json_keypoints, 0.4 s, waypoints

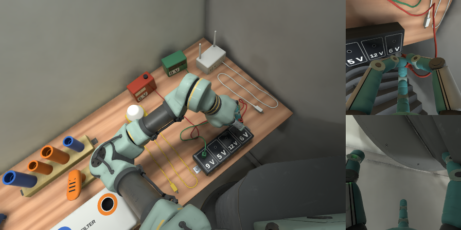R 46 -231 372, 12 0 -99, 94 32 11, 142, tips 0 -82 147, 71 41 147, -71 41 147. L 378 89 901, -4 -55 -83, 89 -39 22, 4, tips 0 14 146, 1 -1 142, -11 -8 146. Camera 130 240 1539, 42 7 -90, -9 -99 -11
{"right": {"points": [31.2, -231.3, 491.4, -30.6, -257.3, 363.1, 121.9, -205.6, 381.5], "thumb": [0.0, -81.8, 146.7], "index": [70.7, 40.8, 146.7], "middle": [-70.7, 40.8, 146.7]}, "left": {"points": [382.3, 154.8, 1000.8, 388.3, 84.0, 903.3, 366.9, 93.4, 898.1], "thumb": [0.0, 14.2, 145.8], "index": [1.5, -0.7, 142.2], "middle": [-11.4, -8.5, 145.7]}}

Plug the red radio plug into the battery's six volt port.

{"right": {"points": [31.4, -230.9, 491.5, -30.4, -257.1, 363.2, 122.1, -205.3, 381.5]}, "left": {"points": [381.4, 156.9, 969.7, 386.4, 82.2, 875.3, 369.5, 91.2, 869.5], "thumb": [0.0, 8.2, 142.8], "index": [0.4, -0.7, 141.2], "middle": [-5.4, -1.4, 141.7]}}
